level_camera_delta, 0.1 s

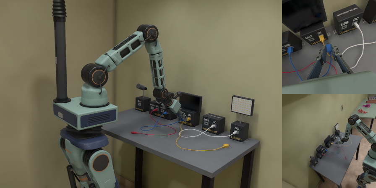R 282 597 1816, 56 67 48, 65 0 -76, 20. Base. Camera 687, 1 24 97, 100 -3 0

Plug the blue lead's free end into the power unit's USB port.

R544505473500493500481 B500500500
